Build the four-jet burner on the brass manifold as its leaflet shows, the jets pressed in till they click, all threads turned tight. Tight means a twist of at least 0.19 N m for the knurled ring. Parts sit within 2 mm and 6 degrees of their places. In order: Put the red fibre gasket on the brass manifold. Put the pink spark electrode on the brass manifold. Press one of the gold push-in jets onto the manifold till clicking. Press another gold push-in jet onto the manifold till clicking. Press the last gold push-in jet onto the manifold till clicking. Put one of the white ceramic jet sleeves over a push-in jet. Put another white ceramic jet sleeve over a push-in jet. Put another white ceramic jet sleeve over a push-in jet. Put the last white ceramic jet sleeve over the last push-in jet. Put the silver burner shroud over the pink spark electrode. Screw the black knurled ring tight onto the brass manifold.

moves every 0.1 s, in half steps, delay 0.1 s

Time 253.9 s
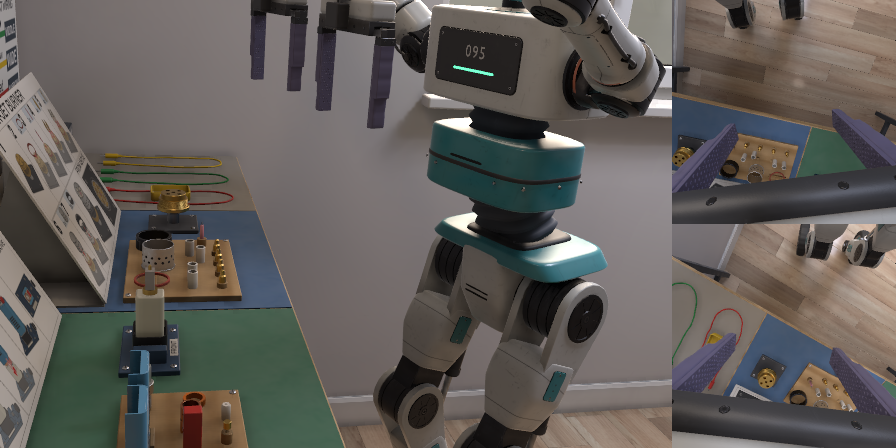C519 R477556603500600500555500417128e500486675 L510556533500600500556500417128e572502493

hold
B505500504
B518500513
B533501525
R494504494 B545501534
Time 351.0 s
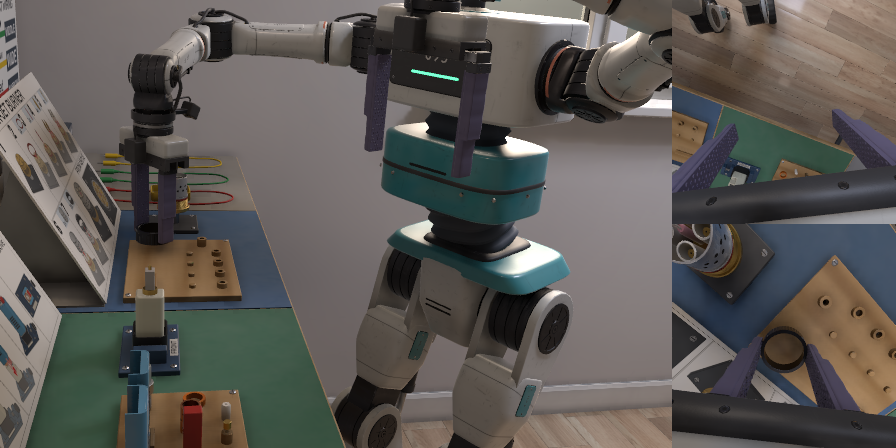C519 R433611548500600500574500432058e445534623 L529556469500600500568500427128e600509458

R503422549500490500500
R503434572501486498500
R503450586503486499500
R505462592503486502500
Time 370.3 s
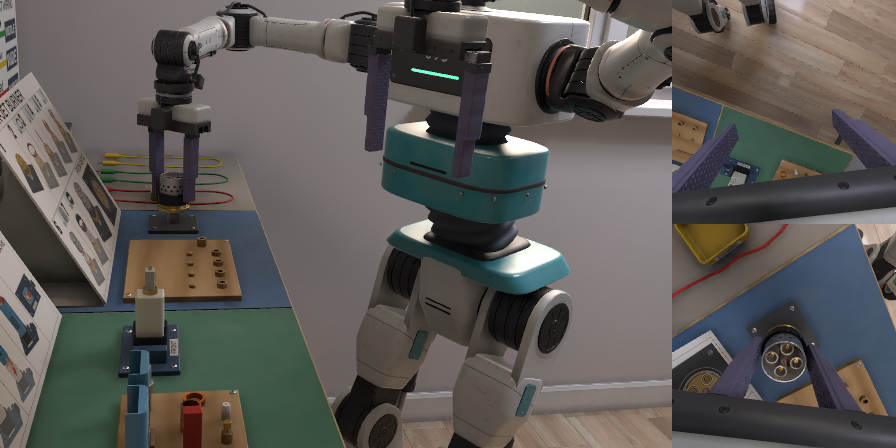C519 R434608582500600500589500455058e453535655 L529556469500600500568500427128e601509459

R500500500500500500490
R500500500500524500490
R500500500500568500500e500494500 Le500502500
R500500500500598500500
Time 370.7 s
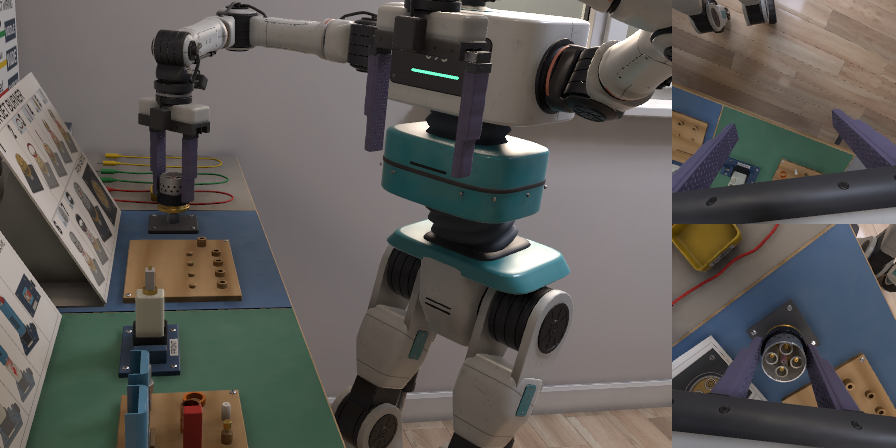C519 R434608582500600500576500435058e453535655 L529556469500600500568500427128e601509459

R500500500500606500500
R500500500500606500500
R500500500500606500500
R500500500500608500500
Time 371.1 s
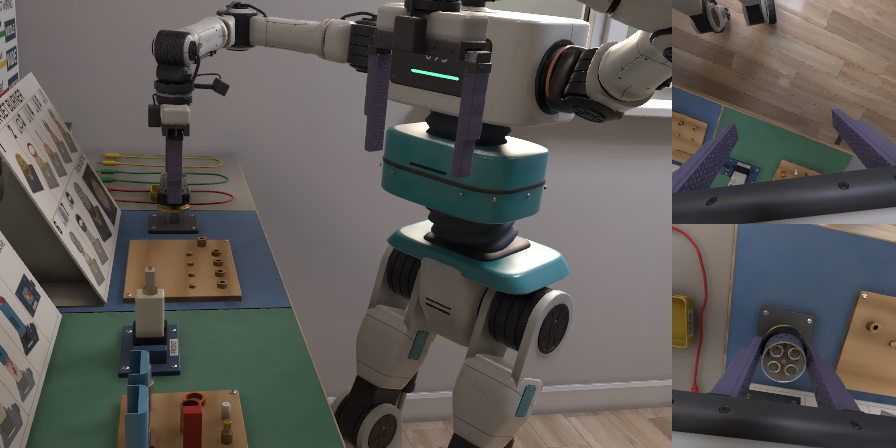C519 R434608582500600500504500400058e453535655 L529556469500600500568500427128e601509459

R500500500500608500500e500496496
R500500500500606500500
R500500500500606500500
R500500500500606500500
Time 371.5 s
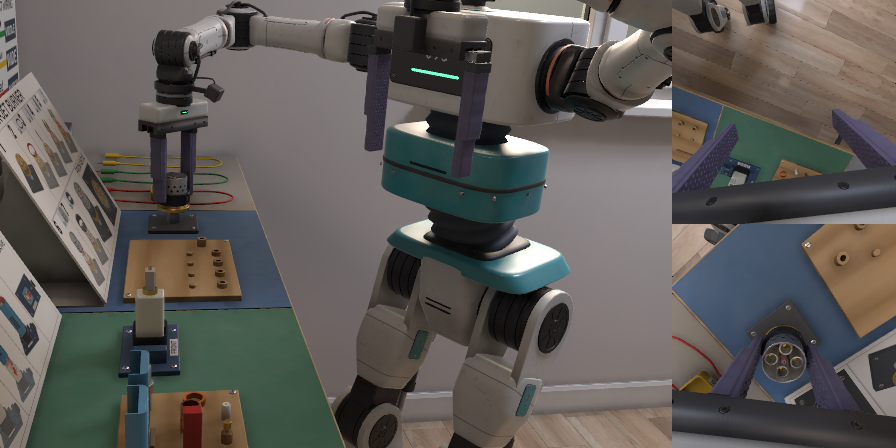C519 R434608582500600500429500429058e453535655 L529556469500600500568500427128e601509459

R500500500500606500500
R500500500500608500500e498494499 Le500502500
R500500500500608500500
R500500500500606500500
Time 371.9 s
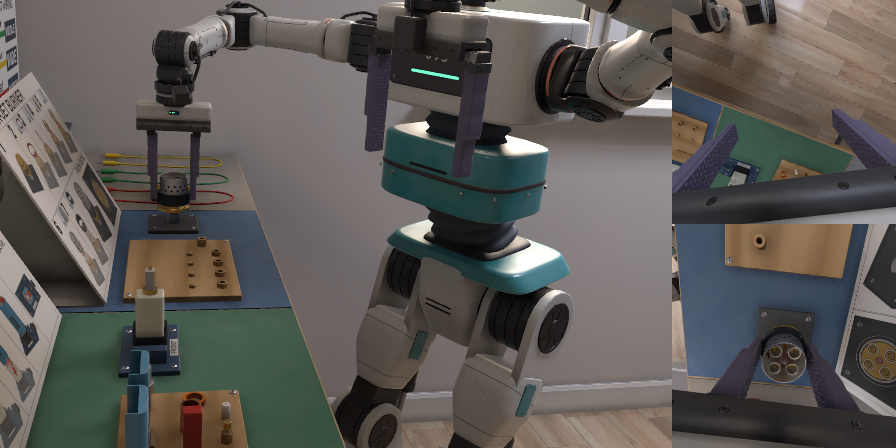C519 R434608582500600500400500504058e453535655 L529556469500600500568500427128e601509459

R500500500500606500500
R500500500500606500500
R500500500500606500500
R500500500500608500500e503494499
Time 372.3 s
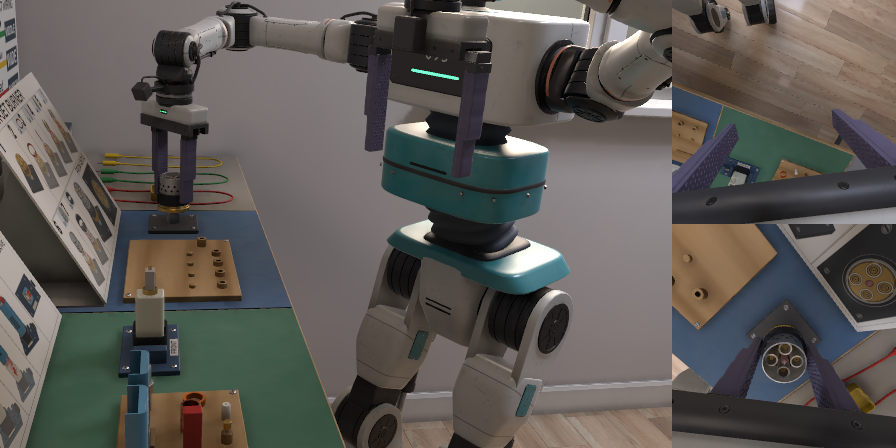C519 R434608582500600500434500575058e453535655 L529556469500600500568500427128e601509459

R500500500500608500500
R500498500500606500500
R500498500500606500500
R500498500500606500500
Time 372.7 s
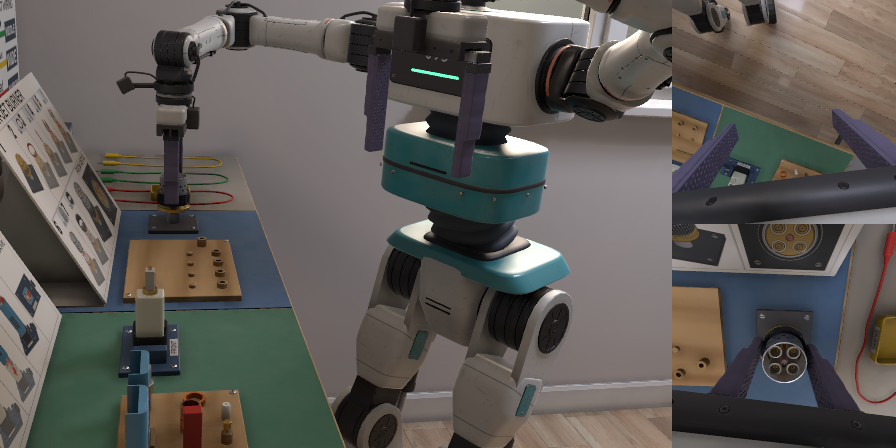C519 R434608582500600500511500599058e453535655 L529556469500600500568500427128e601509458

R500498500500606500500
R500498500500608500500
R500498500500608500500e500494500 Le500500500
R500498500500606500500
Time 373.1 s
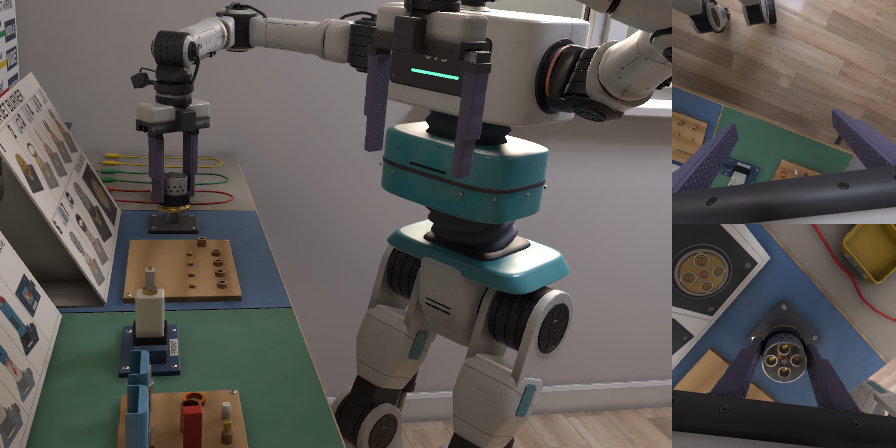C519 R434608582500600500580500559058e453535655 L529556469500600500568500427128e601509458

R500498500500606500500
R500498500500582500500
R500498500500538500500
R500498500500510500500
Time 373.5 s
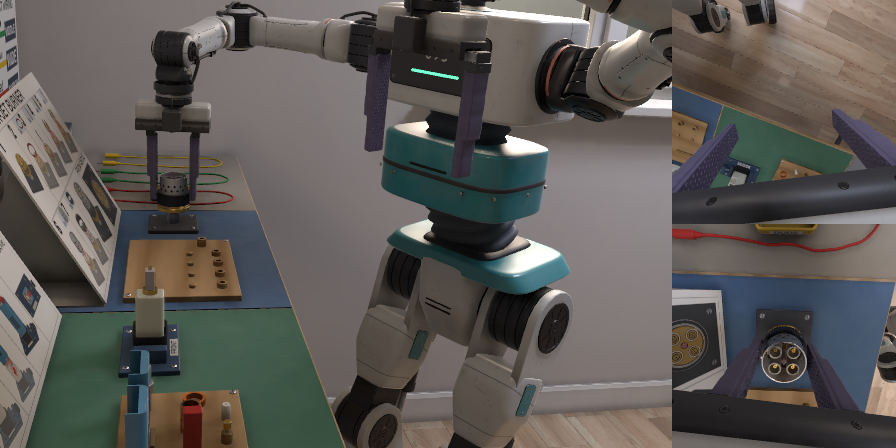C519 R434608582500600500600500506058e453535655 L529556469500600500568500427128e601509458

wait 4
R500496500
hold
hold
R500496500500500500510
R500496500500500500508
hold
